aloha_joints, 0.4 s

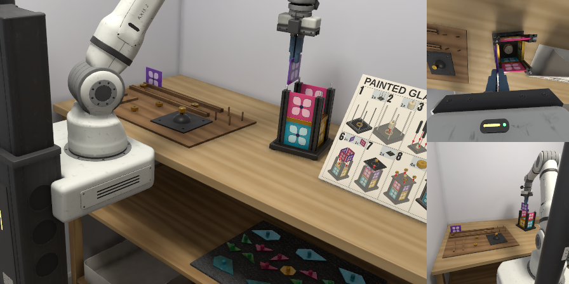R joints 21 27 82 0 71 -34, 601 -202 268, 0 1 -100, 23 -97 -1, 3. Torso joints 508. Base. Camera -669 -1005 626, 70 60 -39, 67 -74 6
[0.359, 0.471, 1.434, 0.006, 1.238, -0.592, 0.03, 0.508, 0.000, 0.000, 0.000]

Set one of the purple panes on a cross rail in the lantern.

[0.362, 0.485, 1.460, 0.006, 1.195, -0.595, 0.00, 0.508, 0.000, 0.000, 0.000]
